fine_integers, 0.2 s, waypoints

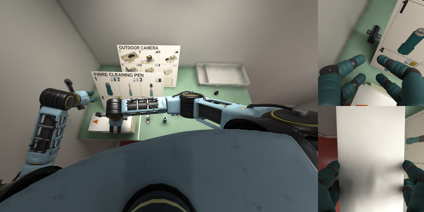R 328 183 137, 8 29 -95, 97 -26 0, 99, tips 19 -57 131, 19 58 131, -19 60 132, -19 -58 132. L 464 298 228, 50 8 -86, 16 -99 0, 18, tips 18 17 131, 19 -17 131, -19 -17 131, -19 17 131. Base. Head -14 66. Camera 111 -12 741, 39 -10 -91, -24 -97 0
32782,18346,13704,-23316,-17850,-3606,9916,1904,-5724,13144,1857,5812,13138,-1857,6014,13221,-1857,-5846,13197,46430,29812,22831,-29823,-2375,-8060,1803,1807,1706,13102,1857,-1717,13124,-1857,-1696,13074,-1857,1663,13083,0,0,0,-2410,11513

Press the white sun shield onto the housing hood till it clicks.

32730,18330,12348,-23344,-17874,-3589,8524,1888,-2699,13234,1857,927,12913,-1857,1710,13420,-1857,-1414,13185,46422,29844,22826,-29813,-2369,-8060,1791,1806,1709,13098,1857,-1792,13104,-1857,-1722,13086,-1857,1746,13050,-32,-6,-2,-2398,11512
